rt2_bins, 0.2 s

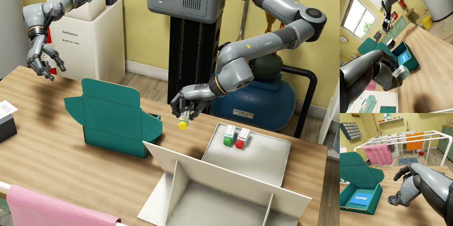R 582 -271 190, 7 70 -71, 99 -11 -1, 31, tips 17 14 123, 26 79 125, 6 44 75, -13 40 67. L 563 187 145, 18 -18 -97, -15 97 -20, 26, tips 17 -27 123, 26 -70 124, 6 -70 124, -13 -42 57. Base. Camera 1551 480 1001, -73 -26 -64, -36 93 3

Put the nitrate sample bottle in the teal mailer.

0 128 128 128 128 128 128 171 128 128 128 128 128 128 128 128 128 128 128 128 135 92 127 127 128 123 225 128 128 128 128 128 128 128 128 128 128 128 128 128 128 128
